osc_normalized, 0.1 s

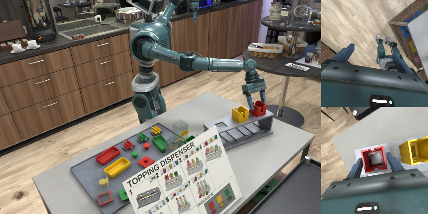R 666 -451 158, 26 -39 -88, -82 -57 1, 68. L 300 291 430, 0 0 -100, 0 -100 0, 110. Base. Camera 425 -1632 831, -19 84 -50, 98 18 -6

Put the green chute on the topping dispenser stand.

[0.000, 0.001, 0.011, 0.000, 0.000, 0.000, -0.24, 0.000, 0.000, 0.000, 0.000, 0.000, 0.000, -1.00, 0.000, 0.000, 0.000]
